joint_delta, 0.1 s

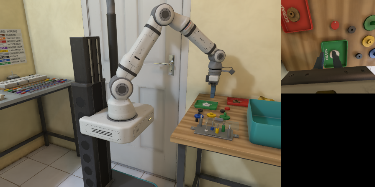R joints -39 27 102 1 51 37, 471 329 886, 0 1 -100, 2 -100 -1, 24. Torso joints 405. Base. Camera 593 -821 1236, -44 85 -29, 89 45 -2

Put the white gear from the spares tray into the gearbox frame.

R500464570500469500500 B500500500
